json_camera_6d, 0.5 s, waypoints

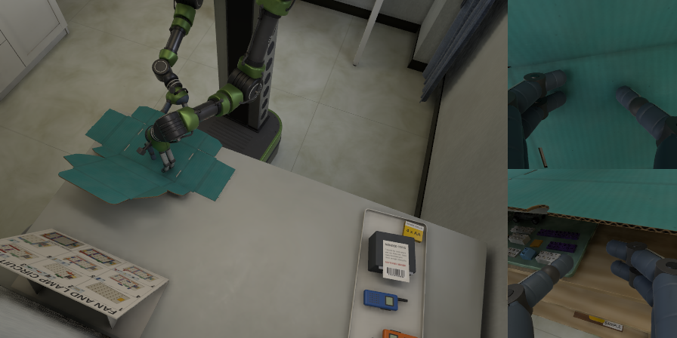R -316 -180 1426, -6 98 -20, -100 -6 -2, 34, tips 0 -28 146, 12 22 147, -12 26 147. L -332 -26 1264, -15 63 76, -75 -57 33, 49, tips 0 32 145, 12 -33 147, -12 -34 147. Base. Camera 1904, 4 -49 -87
{"right": {"position": [-0.316, -0.180, 1.426], "rotation": [0.028, -0.198, -0.980, -0.998, -0.064, -0.016], "gripper": 0.034, "thumb": [0.000, -0.028, 0.146], "index": [0.012, 0.022, 0.147], "middle": [-0.012, 0.026, 0.147]}, "left": {"position": [-0.332, -0.026, 1.264], "rotation": [-0.645, 0.519, -0.561, -0.749, -0.574, 0.330], "gripper": 0.049, "thumb": [0.000, 0.032, 0.145], "index": [0.012, -0.033, 0.147], "middle": [-0.012, -0.034, 0.147]}, "base": [0.000, 0.000, 0.000]}

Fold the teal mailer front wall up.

{"right": {"position": [-0.318, -0.197, 1.377], "rotation": [0.019, -0.135, -0.991, -0.998, -0.061, -0.011], "gripper": 0.015, "thumb": [0.000, -0.018, 0.146], "index": [0.012, 0.011, 0.147], "middle": [-0.012, 0.015, 0.147]}, "left": {"position": [-0.332, -0.021, 1.275], "rotation": [-0.644, 0.523, -0.558, -0.751, -0.569, 0.334], "gripper": 0.058, "thumb": [0.000, 0.045, 0.147], "index": [0.012, -0.034, 0.147], "middle": [-0.012, -0.028, 0.146]}, "base": [0.000, 0.000, 0.000]}
